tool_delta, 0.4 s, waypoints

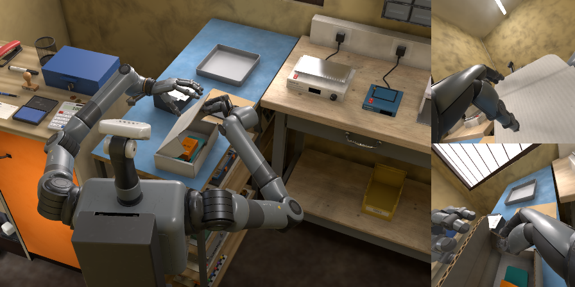R -70 1268 1499, -89 39 22, 30 14 94, 0, tips 18 36 124, 24 50 124, 6 51 124, -13 52 120. L -122 1214 1460, 74 61 -29, -63 78 4, 96, tips 17 13 122, 29 -104 124, 6 -107 125, -18 -107 121. Base. Camera 2282, -1 69 72, 100 2 0

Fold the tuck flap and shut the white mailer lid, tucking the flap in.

R500500500504504499500t501514495i499492497m500499500r500498500 L501499505499500500500t500500500i500498500m500500500r500500500 B500500500
